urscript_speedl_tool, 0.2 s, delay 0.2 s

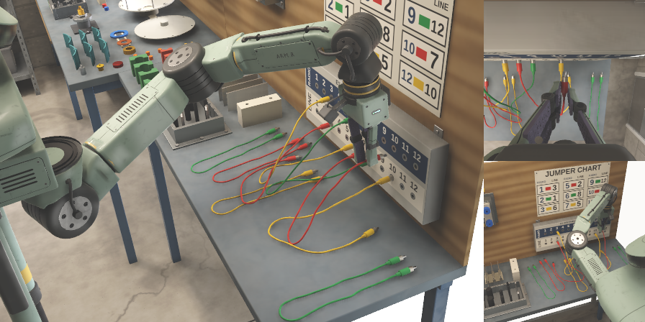R 188 639 929, 12 99 5, 38 0 -93, 11. Base. Camera 829, -5 56 83, 100 9 0

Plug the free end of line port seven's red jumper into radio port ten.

speedl(in_tool([0.005, 0.001, 0.001, 0.00, 0.00, 0.00]), a=5)
rq_move(255)
set_base([0.000, 0.000, 0.00])
